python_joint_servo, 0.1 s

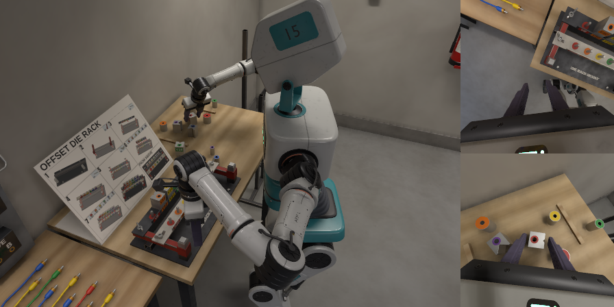R joints 87 75 -96 107 -123 81 91, 479 -497 39, 28 -39 -88, -82 -58 0, 58. L joints 127 76 -103 122 -70 104 -122, 336 335 192, 0 0 -100, 18 -98 0, 47. Torso joints 313. Base. Camera 198 962 1004, 5 -77 -63, -100 -5 -1
right.servo_j([1.513, 1.317, -1.671, 1.875, -2.140, 1.422, 1.594])
right.gripper.move(0.058)
left.servo_j([2.214, 1.325, -1.802, 2.133, -1.222, 1.817, -2.127])
left.gripper.move(0.047)
torso.move(0.313)
base.move(0.000, 0.000, 0.000)

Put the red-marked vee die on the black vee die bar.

right.servo_j([1.502, 1.316, -1.675, 1.866, -2.148, 1.405, 1.595])
